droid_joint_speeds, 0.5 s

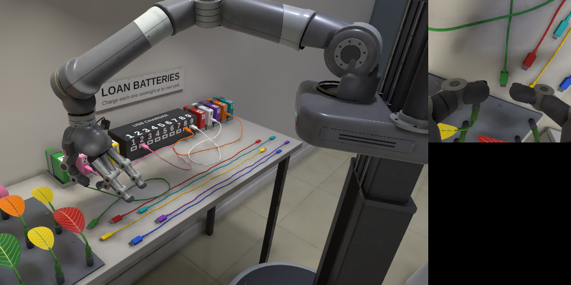R joints 15 77 59 81 135 -76 82, 644 220 97, -6 1 -100, -100 8 6, 22, tips 0 -24 158, 30 124 157, 0 21 160, -30 123 159. Torso joints 868. Base. Camera 223 848 608, 16 -88 -46, -97 -22 8

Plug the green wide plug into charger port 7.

[-0.05, 0.02, -0.08, 0.05, -0.04, 0.14, 0.39, 0.85, 0.000, 0.000, 0.000, 0.000, 0.000, 0.000, 0.000, 0.000, 0.000, 0.000, 0.000, 0.000, 0.001, 0.000, 0.000, 0.000]
